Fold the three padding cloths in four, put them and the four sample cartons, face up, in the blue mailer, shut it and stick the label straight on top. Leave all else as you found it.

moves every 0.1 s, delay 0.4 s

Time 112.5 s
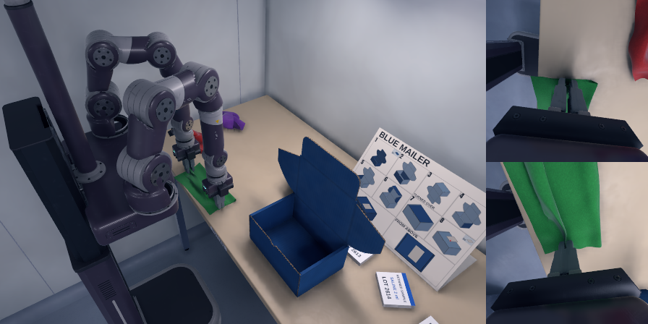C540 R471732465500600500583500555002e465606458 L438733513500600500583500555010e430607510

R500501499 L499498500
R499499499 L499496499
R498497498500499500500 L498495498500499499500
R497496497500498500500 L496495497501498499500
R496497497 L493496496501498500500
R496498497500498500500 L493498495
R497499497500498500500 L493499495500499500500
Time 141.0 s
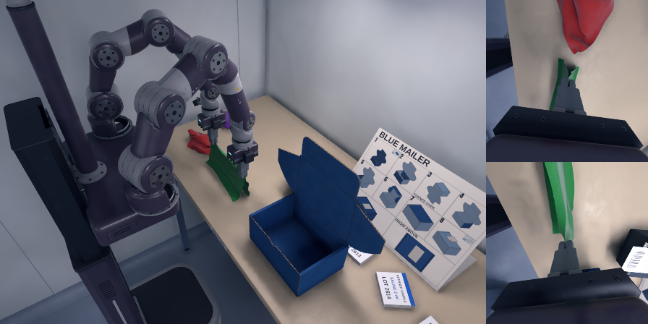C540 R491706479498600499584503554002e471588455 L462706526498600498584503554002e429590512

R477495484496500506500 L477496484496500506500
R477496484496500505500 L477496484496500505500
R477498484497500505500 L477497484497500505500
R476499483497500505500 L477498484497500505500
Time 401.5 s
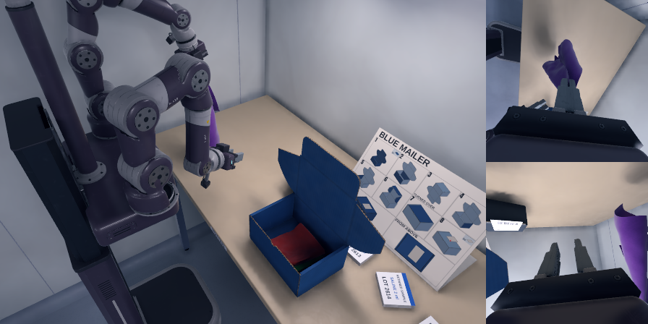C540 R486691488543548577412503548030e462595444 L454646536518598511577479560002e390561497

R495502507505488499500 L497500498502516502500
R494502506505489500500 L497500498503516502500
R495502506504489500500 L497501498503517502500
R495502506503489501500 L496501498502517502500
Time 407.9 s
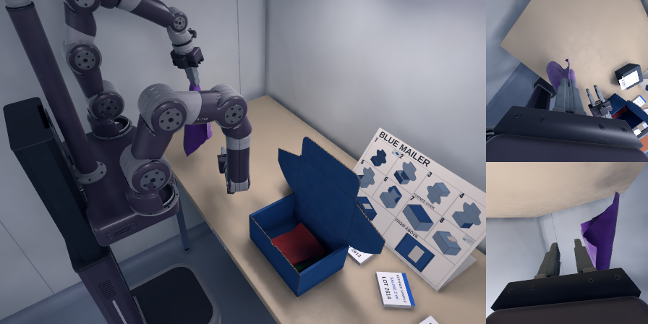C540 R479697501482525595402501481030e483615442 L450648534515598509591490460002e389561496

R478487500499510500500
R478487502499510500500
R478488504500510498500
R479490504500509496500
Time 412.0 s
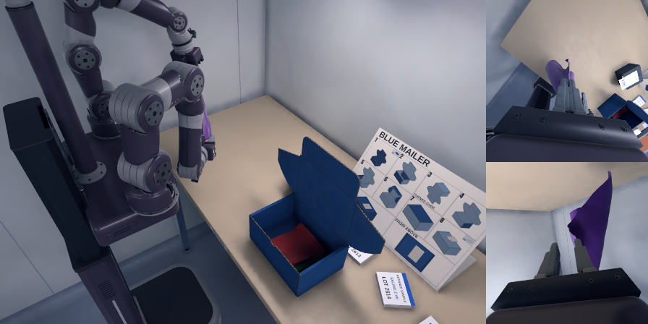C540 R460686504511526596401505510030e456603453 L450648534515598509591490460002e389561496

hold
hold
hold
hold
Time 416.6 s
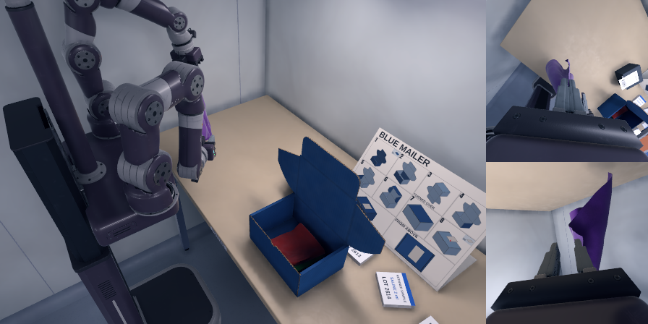C540 R460686504511526596401505510030e456603453 L450648534515598509591490460002e389561496

hold
hold
hold
hold
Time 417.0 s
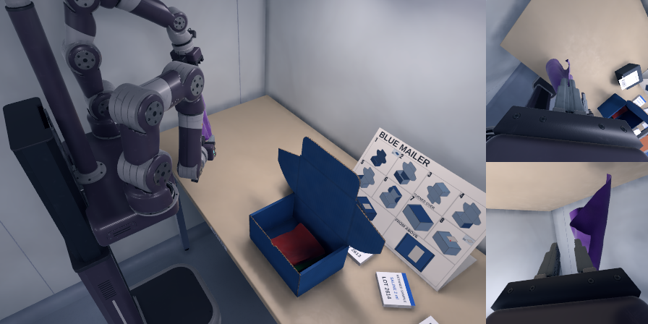C540 R460686504511526596401505510030e456603453 L450648534515598509591490460002e389561496

hold
hold
hold
hold
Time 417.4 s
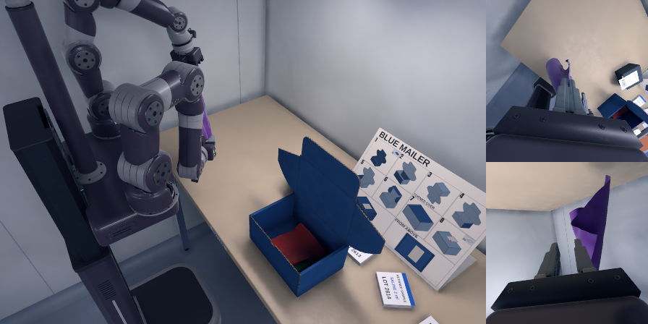C540 R460686504511526596401505510030e456603453 L450648534515598509591490460002e389561496

hold
hold
hold
hold
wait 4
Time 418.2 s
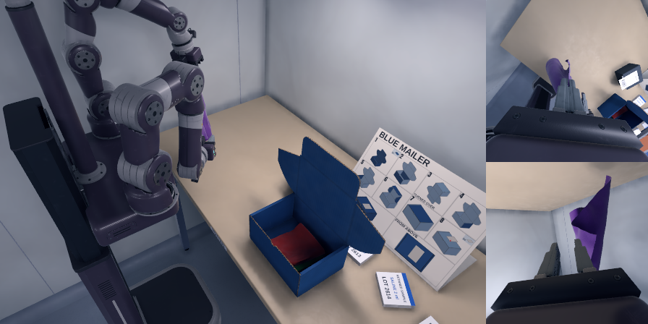C540 R460686504511526596401505510030e456603453 L450648534515598509591490460002e389561496

hold
hold
hold
hold
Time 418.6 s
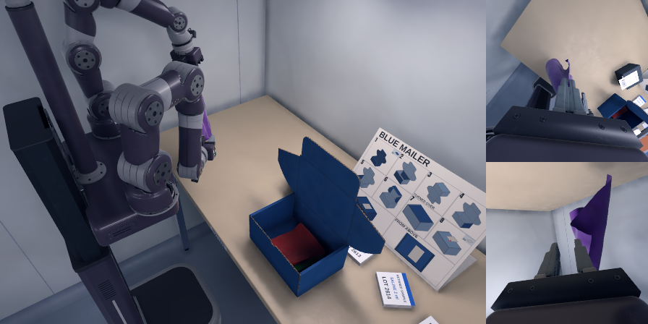C540 R460686504511526596401505510030e456603453 L450648534515598509591490460002e389561496

hold
hold
hold
hold
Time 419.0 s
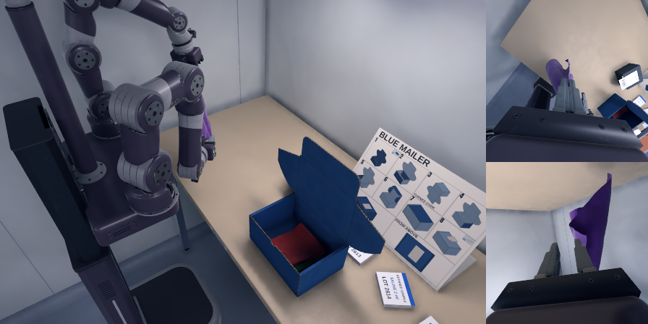C540 R460686504511526596401505510030e456603453 L450648534515598509591490460002e389561496

hold
hold
hold
hold
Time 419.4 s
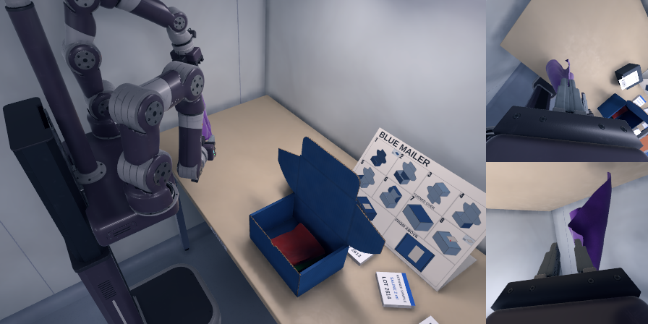C540 R460686504511526596401505510030e456603453 L450648534515598509591490460002e389561496

hold
hold
hold
hold
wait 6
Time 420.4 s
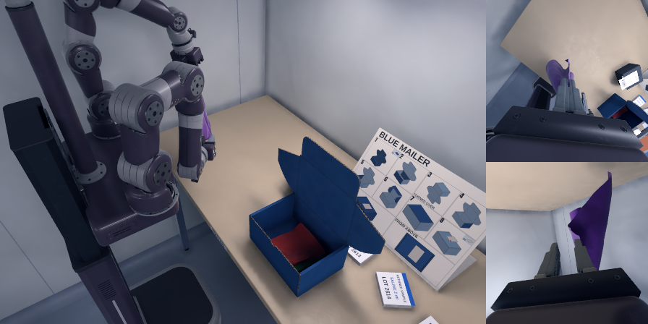C540 R460686504511526596401505510030e456603453 L450648534515598509591490460002e389561496

hold
hold
hold
hold
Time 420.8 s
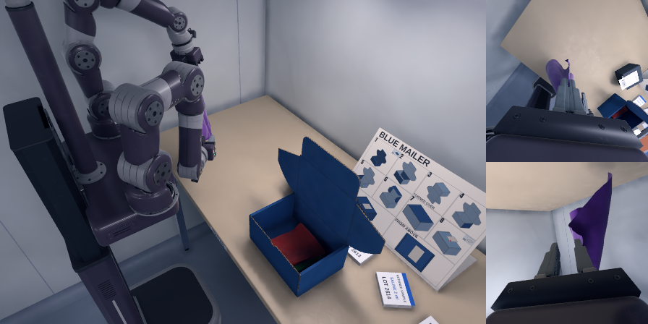C540 R460686504511526596401505510030e456603453 L450648534515598509591490460002e389561496

hold
hold
hold
hold
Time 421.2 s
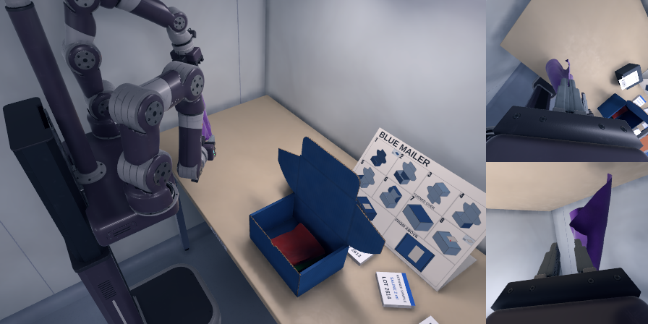C540 R460686504511526596401505510030e456603453 L450648534515598509591490460002e389561496

hold
hold
hold
hold
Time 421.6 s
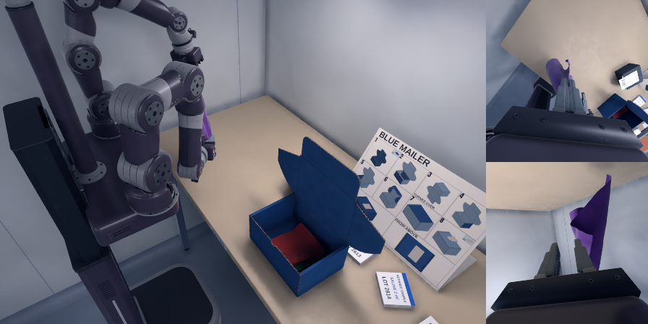C540 R460686504511526596401505510030e456603453 L450648534515598509591490460002e389561496

hold
hold
hold
hold
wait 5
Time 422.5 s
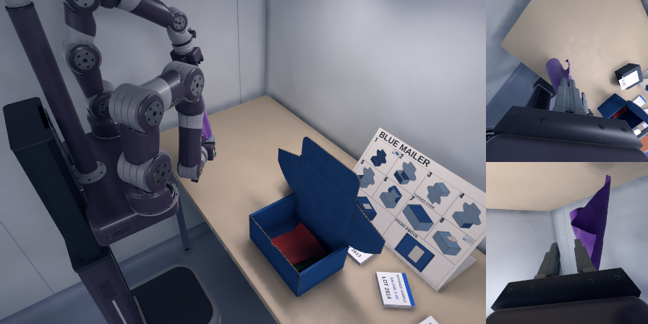C540 R460686504511526596401505510030e456603453 L450648534515598509591490460002e389561496

hold
hold
hold
hold
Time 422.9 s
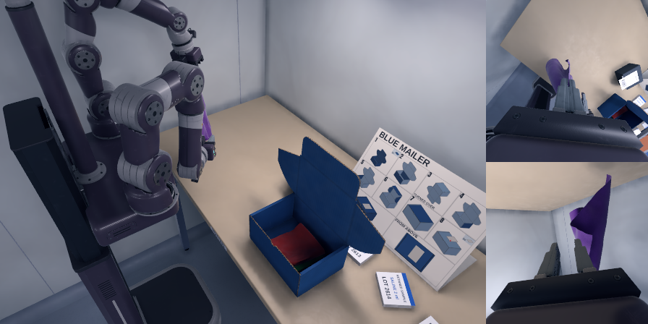C540 R460686504511526596401505510030e456603453 L450648534515598509591490460002e389561496

hold
hold
hold
hold
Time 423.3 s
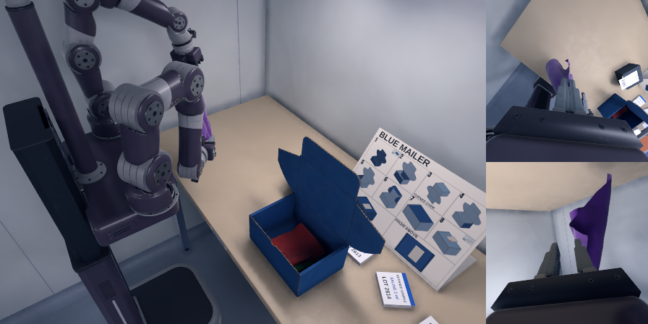C540 R460686504511526596401505510030e456603453 L450648534515598509591490460002e389561496

hold
hold
hold
hold
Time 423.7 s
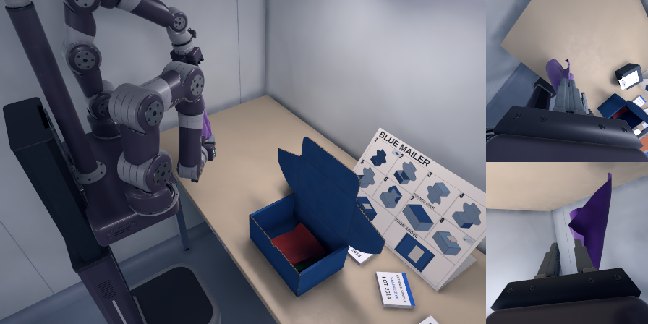C540 R460686504511526596401505510030e456603453 L450648534515598509591490460002e389561496

hold
hold
hold
hold
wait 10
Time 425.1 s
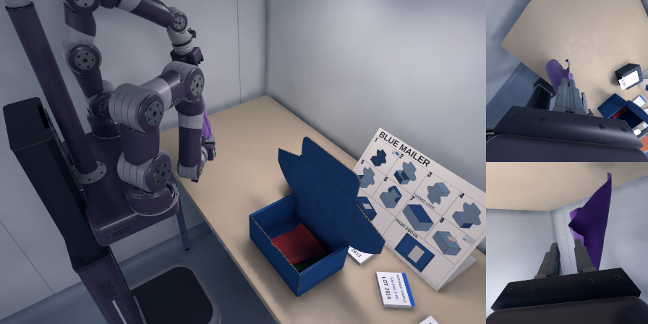C540 R460686504511526596401505510030e456603453 L450648534515598509591490460002e389561496

hold
hold
hold
hold
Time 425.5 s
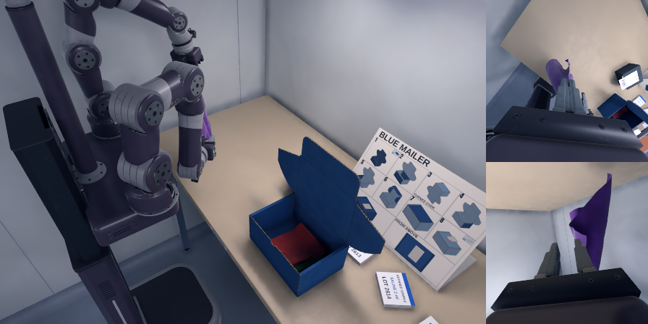C540 R460686504511526596401505510030e456603453 L450648534515598509591490460002e389561496

hold
hold
hold
hold
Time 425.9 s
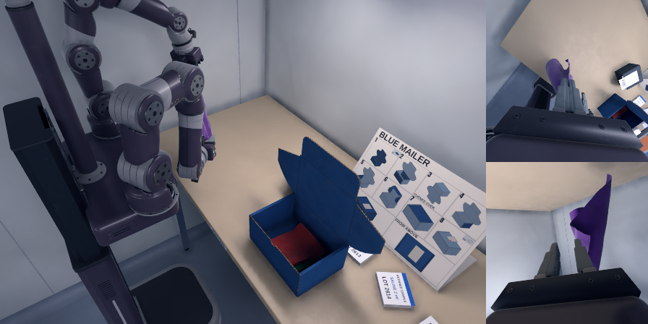C540 R460686504511526596401505510030e456603453 L450648534515598509591490460002e389561496

hold
hold
hold
hold
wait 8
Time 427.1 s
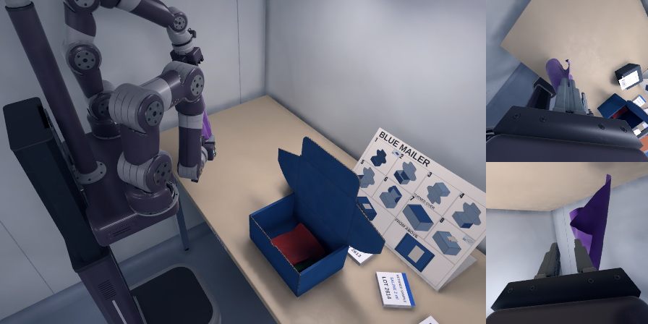C540 R460686504511526596401505510030e456603453 L450648534515598509591490460002e389561496

hold
hold
hold
hold
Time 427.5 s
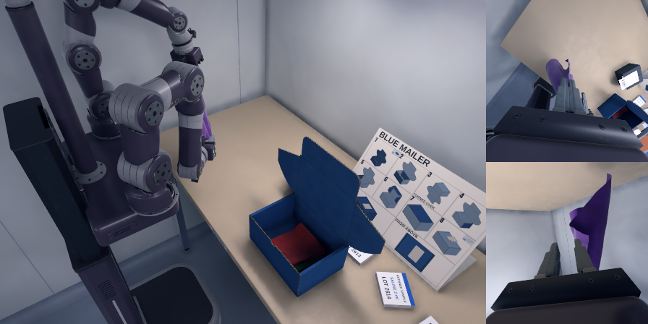C540 R460686504511526596401505510030e456603453 L450648534515598509591490460002e389561496

hold
hold
hold
hold
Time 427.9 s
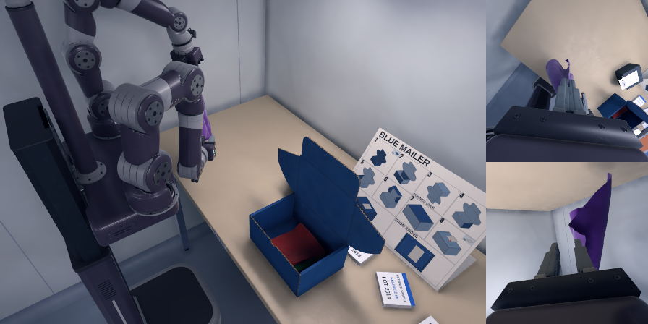C540 R460686504511526596401505510030e456603453 L450648534515598509591490460002e389561496

hold
hold
hold
hold
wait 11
